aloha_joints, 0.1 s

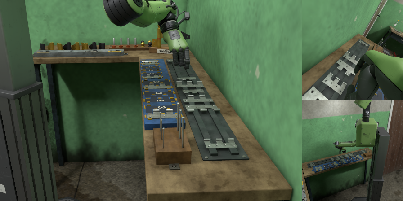R joints -5 29 93 -113 143, 300 -444 97, 10 -14 -99, -81 -58 0, 20, tips 17 22 106, 17 71 107, 7 44 74, -10 40 66. Torso joints 929. Base. Camera -728 -785 406, 85 38 -37, 41 -91 0
[-0.085, 0.514, 1.620, -1.967, 2.504, 0.21, 0.017, 0.022, 0.106, 0.017, 0.071, 0.107, 0.007, 0.044, 0.074, -0.010, 0.040, 0.066, 0.929, 0.000, 0.000, 0.000]

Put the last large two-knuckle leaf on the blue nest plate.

[-0.087, 0.515, 1.620, -1.966, 2.505, 0.21, 0.017, 0.022, 0.106, 0.017, 0.071, 0.107, 0.007, 0.044, 0.074, -0.010, 0.040, 0.066, 0.929, 0.005, 0.000, -0.075]
